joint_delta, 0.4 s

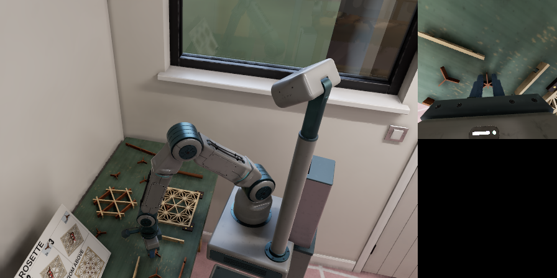R joints -42 42 -7 123 17 16 -22, 392 241 869, -1 0 -100, 68 -74 0, 19. Torso joints 613. Base. Camera -64 968 2064, 25 -76 -59, -94 -35 5

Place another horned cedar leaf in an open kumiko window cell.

R500500500500500500500481 B500500500
